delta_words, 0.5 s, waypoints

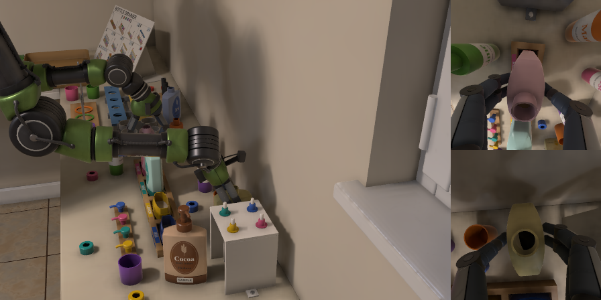R 20 729 1140, 39 91 10, 28 -1 -96, 51, tips 0 -34 146, 12 34 147, -12 34 147. L -230 700 1437, -2 100 -2, 97 2 26, 41, tips 0 29 145, 12 -29 147, -12 -29 147. Base. Camera 812, 0 45 89, 100 0 0

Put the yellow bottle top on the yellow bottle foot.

R right 0 close 24t500504499i500494500m500495500 L down 1 tipaway 0 open 19t500510500i500491500m500491500 B500500500
